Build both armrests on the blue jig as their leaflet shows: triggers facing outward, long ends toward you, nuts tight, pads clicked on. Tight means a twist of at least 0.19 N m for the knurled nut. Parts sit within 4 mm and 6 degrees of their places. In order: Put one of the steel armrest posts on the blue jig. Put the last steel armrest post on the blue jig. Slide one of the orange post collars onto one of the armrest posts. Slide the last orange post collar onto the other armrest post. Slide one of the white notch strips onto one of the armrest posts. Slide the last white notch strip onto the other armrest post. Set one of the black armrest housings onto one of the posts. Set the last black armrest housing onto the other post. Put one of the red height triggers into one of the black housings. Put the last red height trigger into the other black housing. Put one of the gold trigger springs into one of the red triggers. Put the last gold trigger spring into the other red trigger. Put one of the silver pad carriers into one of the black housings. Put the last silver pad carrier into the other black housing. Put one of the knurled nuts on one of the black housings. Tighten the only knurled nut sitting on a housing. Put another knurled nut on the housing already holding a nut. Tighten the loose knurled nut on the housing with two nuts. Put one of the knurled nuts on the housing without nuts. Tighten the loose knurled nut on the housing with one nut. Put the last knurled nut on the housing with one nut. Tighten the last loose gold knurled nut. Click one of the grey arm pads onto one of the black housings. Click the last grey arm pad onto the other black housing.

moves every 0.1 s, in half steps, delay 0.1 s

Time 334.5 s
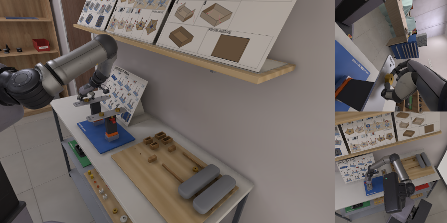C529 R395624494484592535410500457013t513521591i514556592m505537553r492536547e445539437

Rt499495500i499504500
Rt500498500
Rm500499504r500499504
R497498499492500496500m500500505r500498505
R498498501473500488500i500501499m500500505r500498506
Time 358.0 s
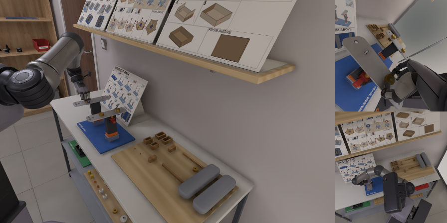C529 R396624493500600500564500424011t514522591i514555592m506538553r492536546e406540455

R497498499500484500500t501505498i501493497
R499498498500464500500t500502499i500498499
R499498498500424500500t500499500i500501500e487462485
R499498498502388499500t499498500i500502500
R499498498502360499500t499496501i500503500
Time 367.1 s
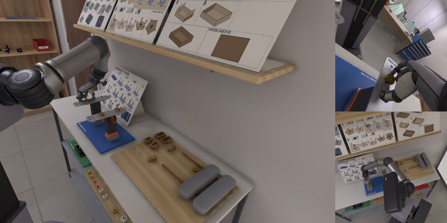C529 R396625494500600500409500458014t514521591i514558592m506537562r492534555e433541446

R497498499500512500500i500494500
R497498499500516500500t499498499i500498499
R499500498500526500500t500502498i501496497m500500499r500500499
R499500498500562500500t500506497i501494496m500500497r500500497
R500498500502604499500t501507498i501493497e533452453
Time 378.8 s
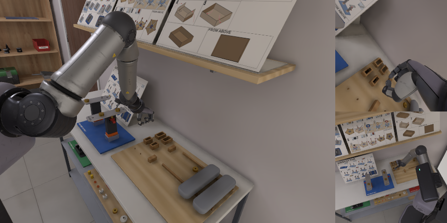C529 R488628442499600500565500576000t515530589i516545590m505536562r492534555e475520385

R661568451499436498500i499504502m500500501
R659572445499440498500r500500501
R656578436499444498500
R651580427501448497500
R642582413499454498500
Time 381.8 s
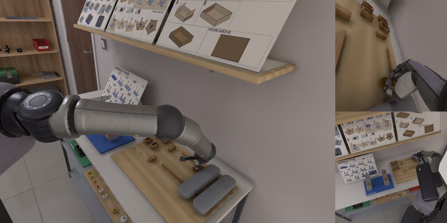C529 R542662413500600500508500600000t514530591i515549592m505536563r492534555e503567353

R498510501
R498508501
R498498501
R498496501
hold
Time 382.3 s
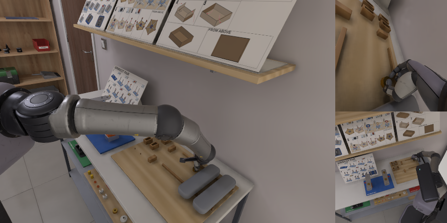C529 R542663413500600500508500600000t514530590i515549592m505536563r492534555e502567354

hold
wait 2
R491498503
R483498506
R478498509
R476500510t501500500
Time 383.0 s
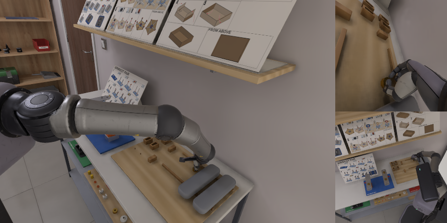C529 R541663414500600500508500600000t514530591i515549592m505536563r492534555e503567354

R475500513
R474500511
R474500511
R476500510
R484498508
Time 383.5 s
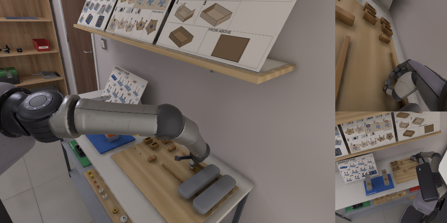C529 R536663416500600500509500600000t515530590i515549592m505536563r492534555e503566353

hold
Rt499500500
hold
hold
R497490492t500492500i499509500
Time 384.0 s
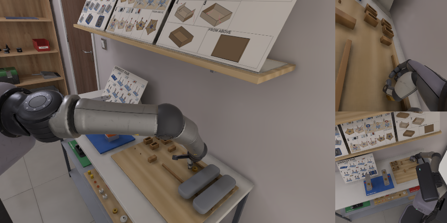C529 R535663417500600500508500600000t514530590i515549592m505536563r492534555e503566353

R496486487t499484501i498517500
R496484487t498481501i498519500
R495484491
R497486497
R497488499t499498499
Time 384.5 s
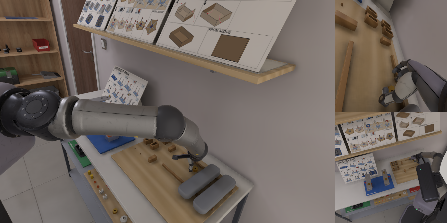C529 R535661415500600500509500600030t512510592i513569592m505536563r492534555e503565349

R497490499
Rt501500500
hold
hold
hold
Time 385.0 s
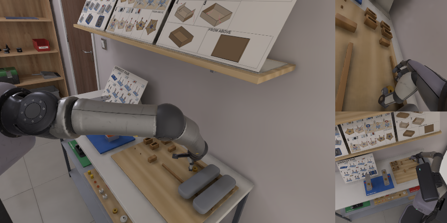C529 R535660415500600500508500600030t513510591i513569592m505536563r492534555e503564349

hold
R501486497502504499500t501506499i501492500
R508476491502510499500t501510499i501489500
R518476484500524500500t501513499i501488500
R525482475500536500500i501488500
R529492474500540500500i501489500
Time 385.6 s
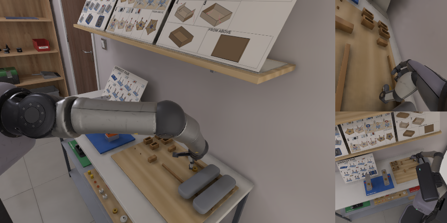C529 R536657413500600501516499599014t514520590i514558592m505536563r492534555e503560349

R523500475500534500500i501494500
R516510484500524500500t500505500i500496499
R508518491t500502500i500498499
R503516497t500502498i501492496m500500499r500500499
R499510498t500499500i500499500m500501500r499500500
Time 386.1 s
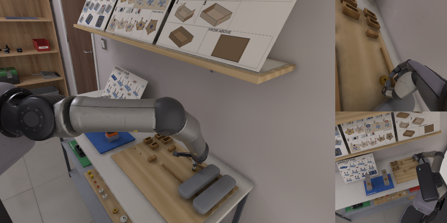C529 R540658410500600501534499594003t514527590i515549591m505536563r492534555e503560348

Rt500503501
Rt501505498i501497499m500500499
Rt502514493i503488493m500500497r500500498
Rt500501500i500502500m500500501r501500500
Ri499506503m500500502
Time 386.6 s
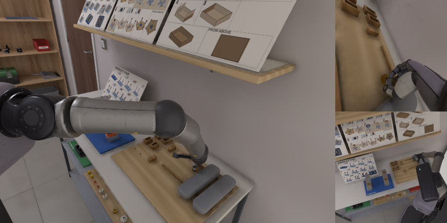C529 R540659410500600501534499594000t515533588i516542588m505537560r491534554e503561348

Rm500500502
hold
R500502500
R500506500
R499510498
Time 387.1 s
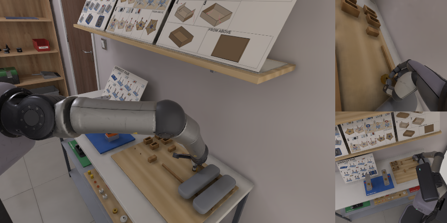C529 R540660410500600501534499594000t515530590i515549592m505537563r492534555e503562348

R498510501
R498512501
R497512499
R497512499
R497508499
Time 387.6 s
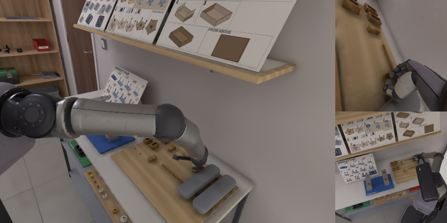C529 R541663410500600501534499594000t515530590i516549592m505537563r492534555e503565348

R497506499
R497498499
hold
Rt500500501
Ri499501501
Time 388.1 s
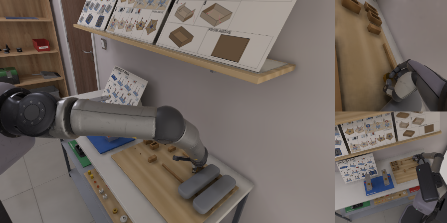C529 R541663410500600501534499594000t515530590i516548591m505537563r492534555e503565348

hold
Ri499502501
R497498499
R492498494
R486500490
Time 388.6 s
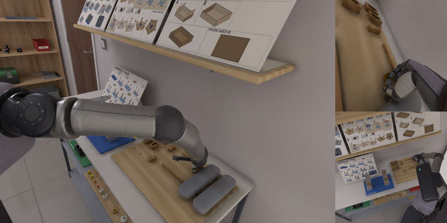C529 R540663410500600501534499594000t515530591i515549592m505537563r492534555e503565348

R483500487
R480502485
R480502483
R482502483i500500501
R485502486i500499501
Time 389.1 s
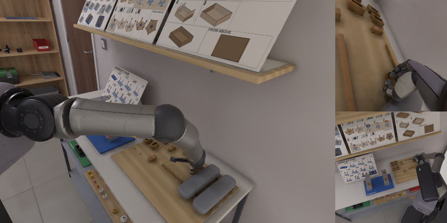C529 R537663407500600501534499594001t515530591i515550592m505537563r492534555e503563346

hold
hold
hold
hold
hold
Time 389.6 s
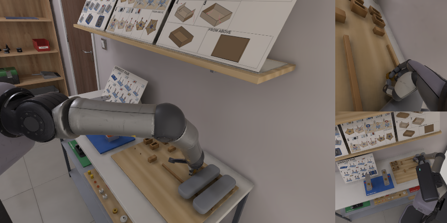C529 R536663406500600501534499594000t515530591i515549592m505537562r492534555e503562345

R501496502497500499500t500496500i499504501
R503492508t499488500i497514500
R501488510t498481500i496525498
R501484508t498485501i497524498
R499484504t499490500i499509499
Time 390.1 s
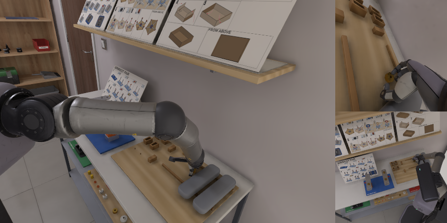C529 R537661408500600500534500594027t513514591i513571591m505537562r492534555e503561347

R498486501t500496499i500499500
Rt500498499
Ri500497500
R498496501
Ri500499500
hold
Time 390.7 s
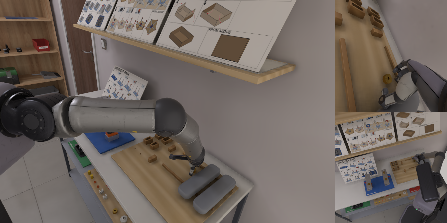C529 R537660408500600500534500594031t513510591i513569591m505537562r492534555e503559347

hold
R507498508500498500500t501505500i501495500
R513500515
R513508515i501495500
R507514508
R501520504t500510498i501490497m500500498r500500499
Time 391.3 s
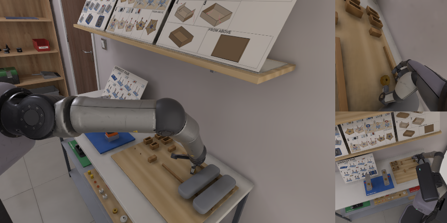C529 R539661410500600500533500594023t514514591i514564591m505537562r492534555e503561349

R498524501t500501500i500498500m500500499r499500500
R499520498t500508498i501491497m500500498r500500499
R499514498t500497501i499504502m500500501r500500501
hold
R499502498t500495501i499507502
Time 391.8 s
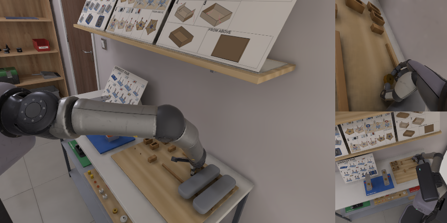C529 R539665410500600500533500594017t513518590i514560591m505537562r492534555e503565349

Ri500503500
Rt500499500i500501500
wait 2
Rt501505500i501495500
R496498501
Ri501495500
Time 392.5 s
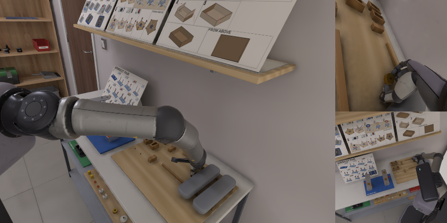C529 R539665410500600500533500594018t514518591i514561592m505537562r492534556e503565349

Ri500495500
Rt500501500i500495500
Rt500502500i500495500
R497498499t500500499i500499499
Rt500503498i501497498m500500498r500500498
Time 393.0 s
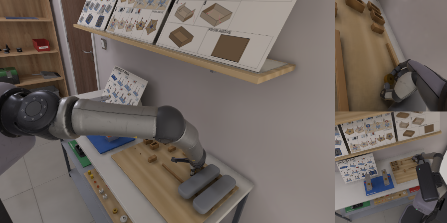C529 R539665410500600500533500594012t514521591i514555592m505537562r492534556e503565349

Rt500505498i501495497m500500497
Rr500500497
R498496501t500506499i501493498m500500497
R498484501r500500498
R494472502m500500497r500500498
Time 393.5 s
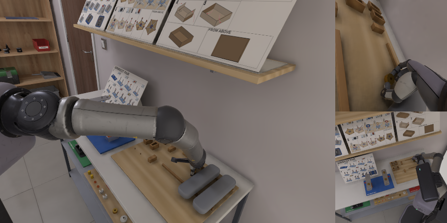C529 R539665410500600500533500594011t514522591i515555591m505537558r492534553e503565349

R480462511500490500500t501506497i501493497r500500498
R461458521500478500500
R434458536498460501500m500500498r500500498
R411458550498444501500
R397460557500436500500
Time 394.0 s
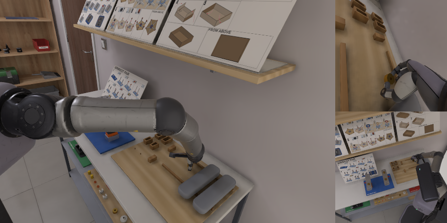C529 R533658414500600500520500598011t515523590i514555592m505537555r492534550e502558351

R394464556500434500500t499505498m500501498r500501498
R408468547500446500500
R428476536500460500500
R455484523501476502500
Rr500501499
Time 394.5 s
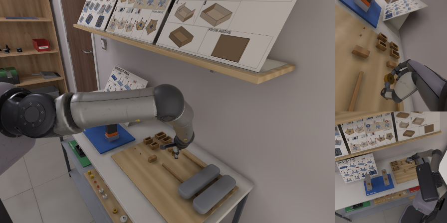C529 R515652424501600499483501599011t515523590i514555592m505538553r492535548e502553356

hold
R496496501500498500500
hold
hold
B501501500
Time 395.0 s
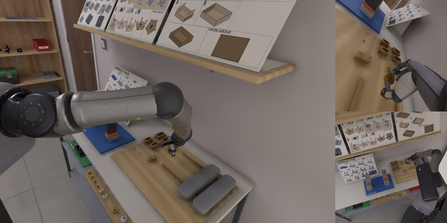C529 R513651425500600500480500598011t514523590i514555592m505538553r492536547e502553356

B505505500
B512513500
B520523500
B528532501
R493498504 B535539501
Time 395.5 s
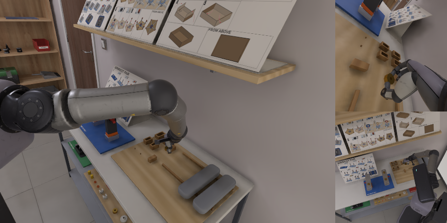C529 R506651434500600500480500598011t514523590i514555592m505538553r492536547e494553366

B540544501
B542546501
B542546501
B540545501
B537542500
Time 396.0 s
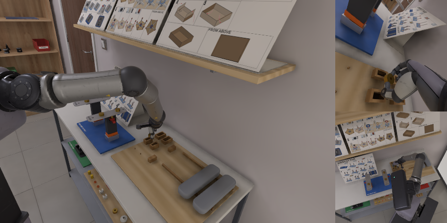C529 R482651462500600499479501598011t514523590i514555592m505538553r492536547e472553391

B532536500
B526528501
B518520501
B509510500
hold
